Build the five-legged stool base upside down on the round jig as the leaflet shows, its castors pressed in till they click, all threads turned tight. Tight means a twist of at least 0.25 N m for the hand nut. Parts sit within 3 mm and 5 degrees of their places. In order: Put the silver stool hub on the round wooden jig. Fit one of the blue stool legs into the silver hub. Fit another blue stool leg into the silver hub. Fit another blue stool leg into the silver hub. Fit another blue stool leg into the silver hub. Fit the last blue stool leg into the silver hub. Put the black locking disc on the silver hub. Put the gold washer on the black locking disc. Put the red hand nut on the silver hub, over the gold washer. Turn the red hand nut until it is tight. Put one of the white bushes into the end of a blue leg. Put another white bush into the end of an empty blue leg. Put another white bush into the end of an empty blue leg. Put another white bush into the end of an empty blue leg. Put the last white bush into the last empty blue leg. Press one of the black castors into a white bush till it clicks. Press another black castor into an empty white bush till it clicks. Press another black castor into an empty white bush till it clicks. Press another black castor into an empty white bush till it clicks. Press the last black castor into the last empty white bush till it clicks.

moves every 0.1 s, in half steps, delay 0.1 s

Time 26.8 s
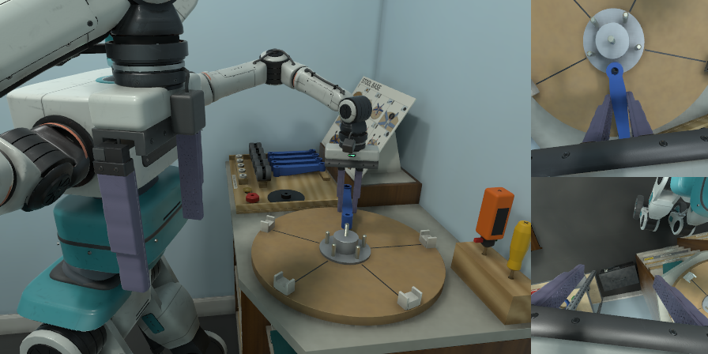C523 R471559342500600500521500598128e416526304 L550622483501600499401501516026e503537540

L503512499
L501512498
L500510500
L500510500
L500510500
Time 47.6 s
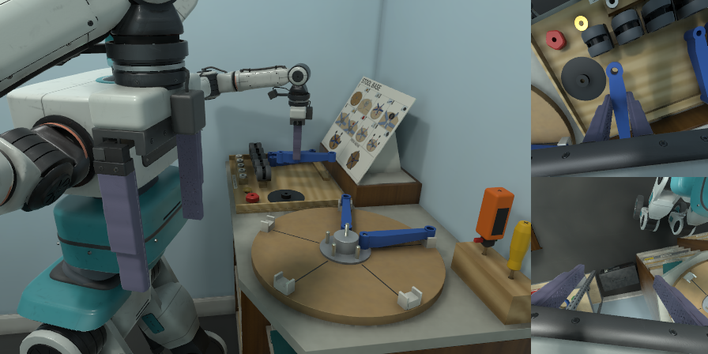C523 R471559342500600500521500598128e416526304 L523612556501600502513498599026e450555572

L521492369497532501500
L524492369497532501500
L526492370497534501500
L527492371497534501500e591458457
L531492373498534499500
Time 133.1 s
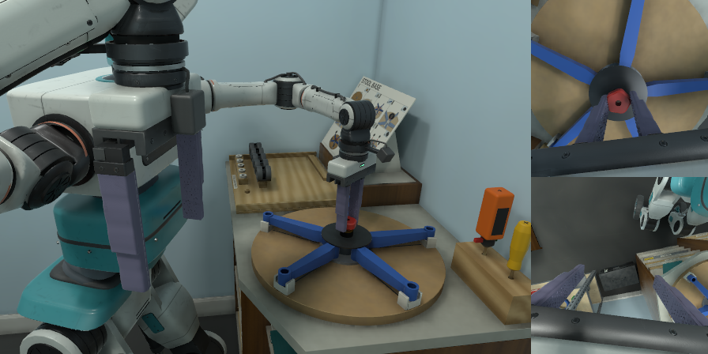C523 R471559342500600500521500598128e416526304 L545619458500600500425500433039e512552525

hold
L498500499
L498500499500500500517
hold
hold
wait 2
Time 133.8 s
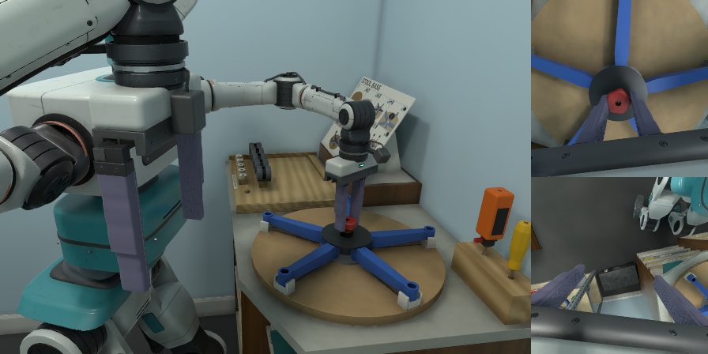C523 R471559342500600500521500598128e416526304 L545619458500600500421500438044e512551525

hold
L500500500500496500500
L500500500500460500500
L502500501500416500500e501498498
L502500501500394500500
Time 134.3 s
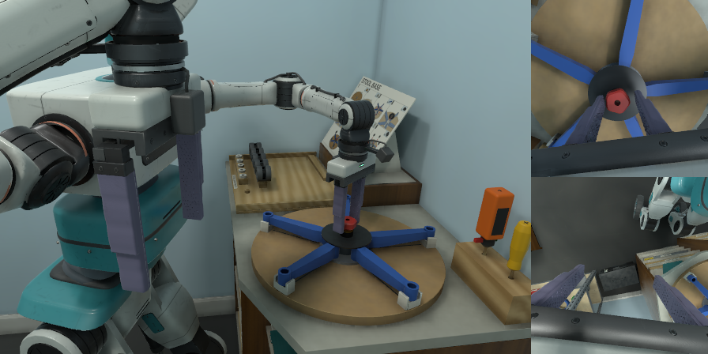C523 R471559342500600500521500598128e416526304 L545619458500600500445500416056e512551525

L500500500500388500500
L500500500500386500500e501498498
L502500501500386500500
L502500501500388500500
L500500500500388500500e501500498
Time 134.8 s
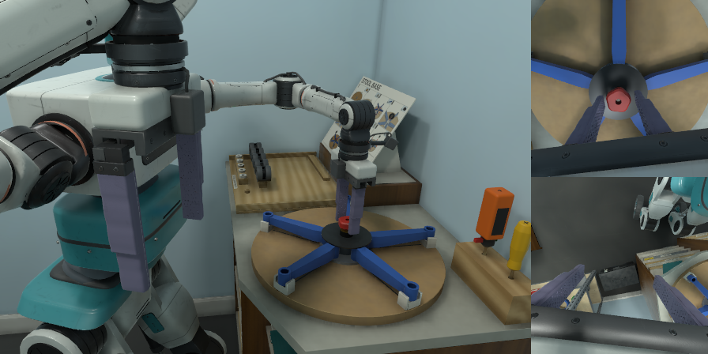C523 R471559342500600500521500598128e416525304 L545619458500600500539500408056e512551525

L500500500500388500500
L500498500500388500500
L500500500500388500500e502498497
L502500501500386500500
L502500501499386502500
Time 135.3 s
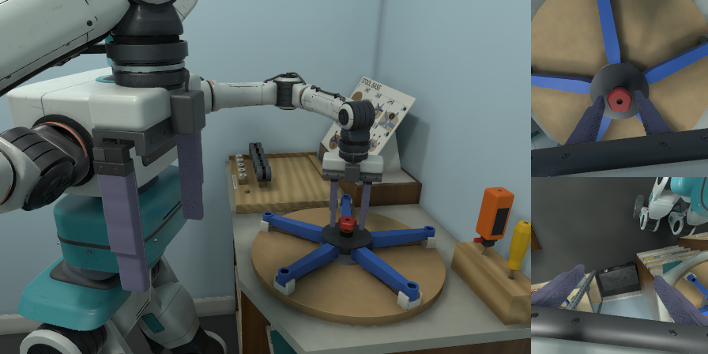C523 R471559342500600500521500598128e416526304 L545619458501600500600499491056e512552525

L500500500499388502500e502496497
L500500500500388500500
L500498500500388500500
L500500500500388500500
L502502501500388500500e501498498
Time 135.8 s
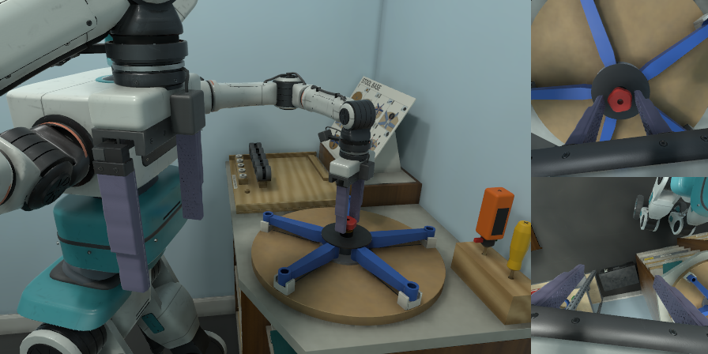C523 R471559342500600500521500598128e416526304 L545618458500600500554500584056e512552525

L500500500500388500500
L500498500500386500500
L500500500499386502500e501502498
L502500501499388502500
L503500499500388500500
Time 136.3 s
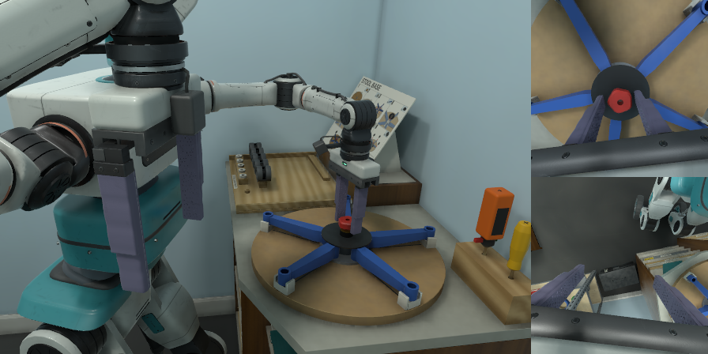C523 R471559342500600500522500598128e416526304 L546618458500600500451500587056e512552525

L500500500500388500500e501498498
L500500500500388500500
L500500500500390500500
L500500500500426500500
L501498498499472497500
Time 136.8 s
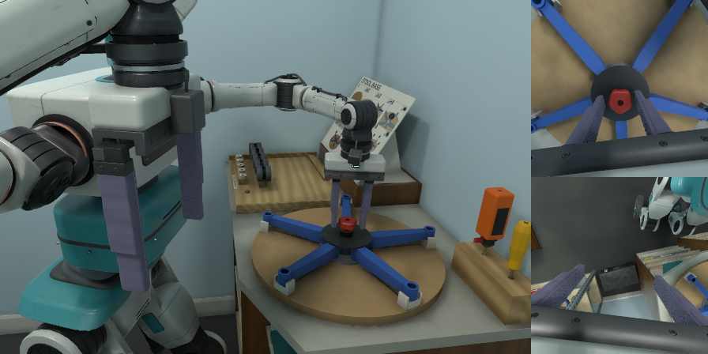C523 R471559342500600500521500598128e416526304 L546618458499600500400499502056e512553525

L500500500
L500500500500500500500
hold
L500500500500502500460
L500500500500502500460
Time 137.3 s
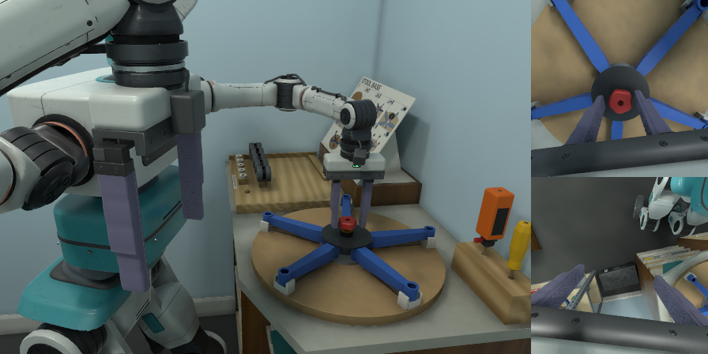C523 R471559342500600500521500598128e416526304 L546618458500600500400500496056e512553525

L500500500500500500460
hold
hold
L500500500500500500490
L500500500500504500490e501494498
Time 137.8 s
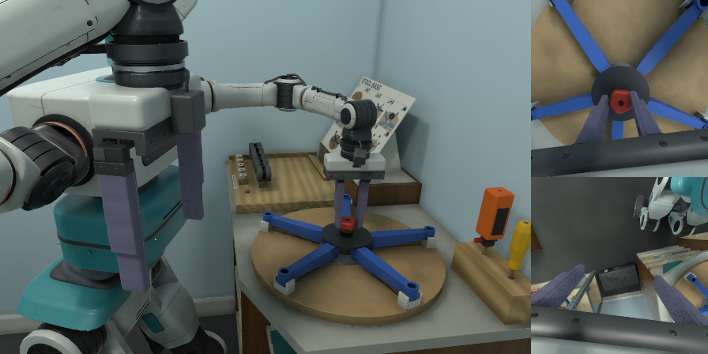C523 R471559342500600500521500598128e416526304 L546618458500600500400500496039e512553525

L500500500500538500490e502494497
L500500500502584501500
L500500500502608501500
L500500500500612500500e501496498
L500500500502612501500
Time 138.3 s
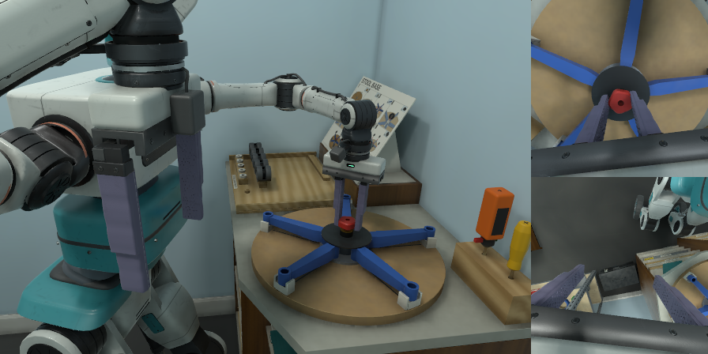C523 R471559342500600500521500598128e416526304 L546618457500600500418500557039e512552525

L500500500502612501500
L500502500500612500500e501498498
L499500502501614498500
L499500502501614498500
L502500501500612500500
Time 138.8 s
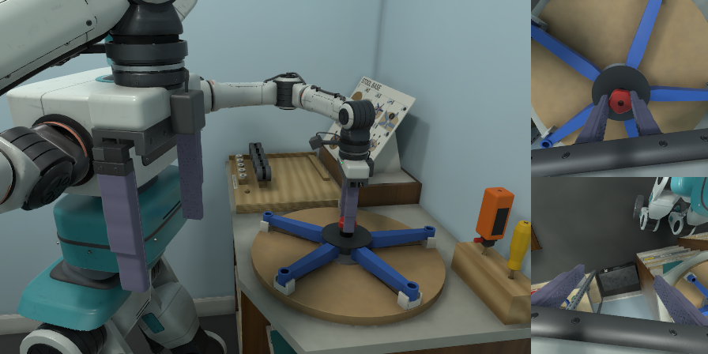C523 R471559342500600500521500598128e416526304 L545618458500600500513500599039e512552525

L502500501500612500500e501496498
L502500501501612498500
L502500501501614498500
L502500501500614500500e501494503
L502500501500612500500
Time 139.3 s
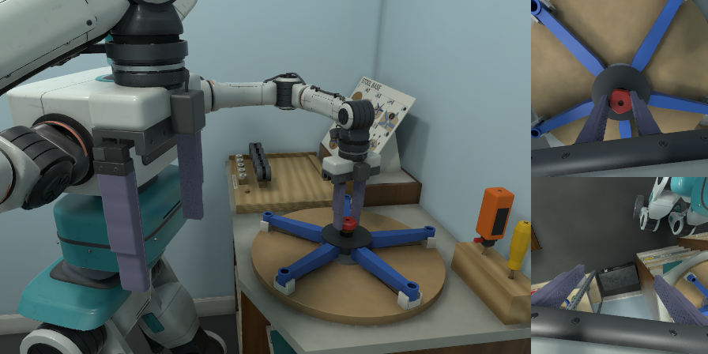C523 R471559342500600500522500598128e416526304 L545618458500600500594500535039e512552525

L502500501499612497500
L503500499498614499500
L503500499500614500500e500496500
L503500499498612499500
L503500499498612499500
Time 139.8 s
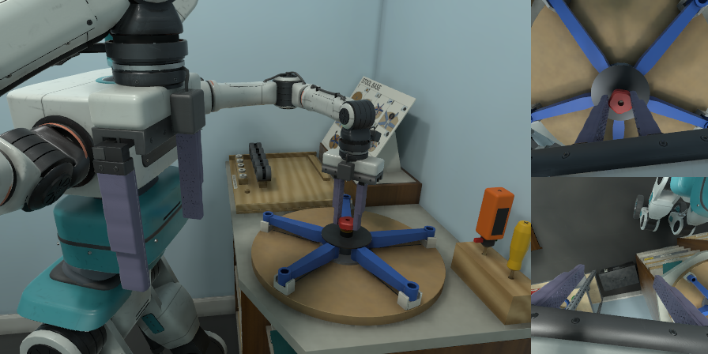C523 R471559342500600500521500598128e416526304 L545618459500600500575500434039e512551526

L503500499500614500500
L501500498500614500500e501496498
L501500498500612500500
L501500498500612500500
L501500498500612500500
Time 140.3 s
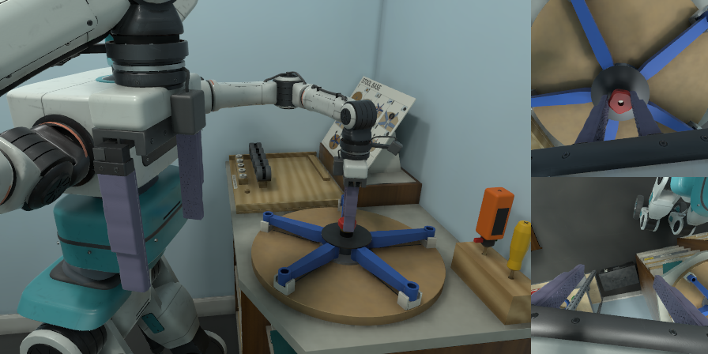C523 R471559342500600500521500598128e416526304 L546619458500600500477500403039e512551525

L501500498500610500500e501496498
L501500498500574500500
L500500500500528500500
hold
hold
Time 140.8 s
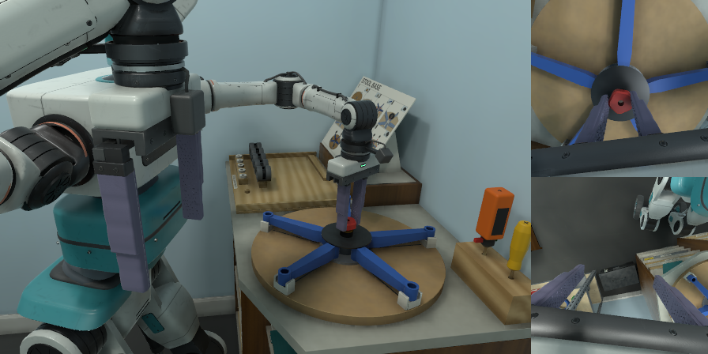C523 R471559342500600500521500598128e416526304 L546619458500600500422500438039e512551525

L500500500500500500517
hold
hold
hold
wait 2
L500500500500482500500
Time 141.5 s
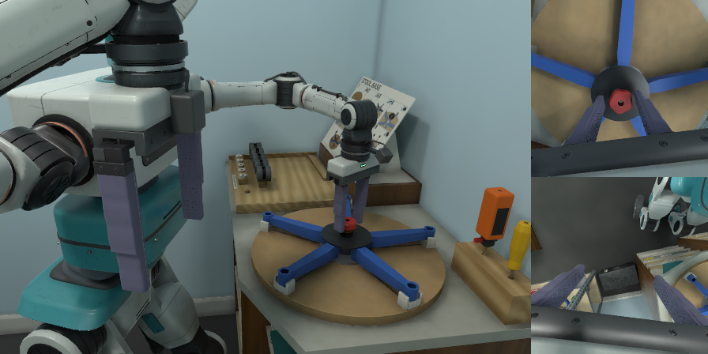C523 R471559342500600500521500598128e416526304 L546619458500600500422500438056e512551525

L500500500500438500500
L500500500500402500500
L500502500500390500500e501494503
L499502502500388500500
L500498500500386500500
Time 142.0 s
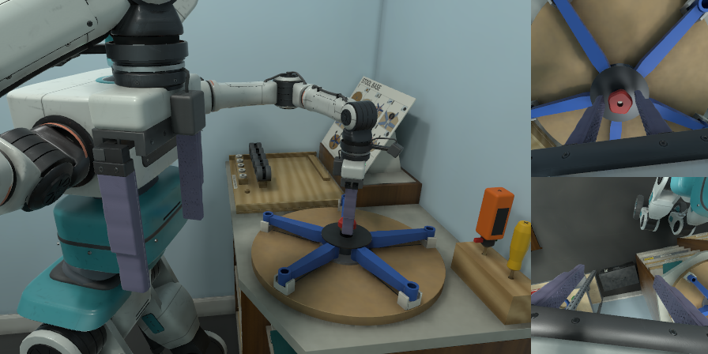C523 R471559342500600500522500598128e416526304 L546619458500600500496500400056e512551525

L498500499500386500500
L498500499500388500500
L500500500500388500500e500498500
L500500500500388500500
L500500500500388500500
